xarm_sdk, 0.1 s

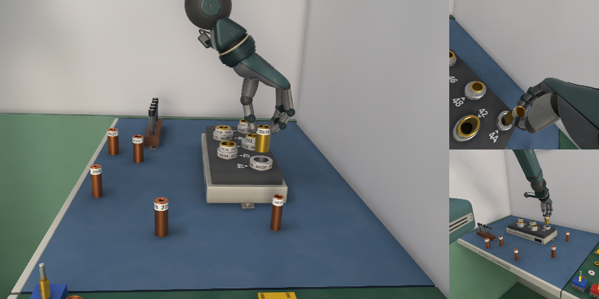R 697 -187 137, 0 0 -100, 95 -30 0, 21, tips 15 30 124, 24 65 126, 7 65 125. Camera 284 -807 356, 45 83 -34, 89 -46 5
arm.set_servo_cartesian([697.0, -186.6, 137.4, -179.8, -0.1, 72.3])
arm.set_gripper_position(183)
arm.move_thumb(15.0, 29.7, 124.5)
arm.move_index(23.9, 65.4, 125.6)
arm.move_middle(6.8, 65.3, 124.9)

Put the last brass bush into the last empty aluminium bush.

arm.set_servo_cartesian([697.1, -186.6, 133.3, -179.9, 0.0, 72.3])
arm.set_gripper_position(53)
arm.move_thumb(16.1, 39.9, 122.0)
arm.move_index(23.0, 59.9, 124.3)
arm.move_middle(6.6, 60.3, 123.2)
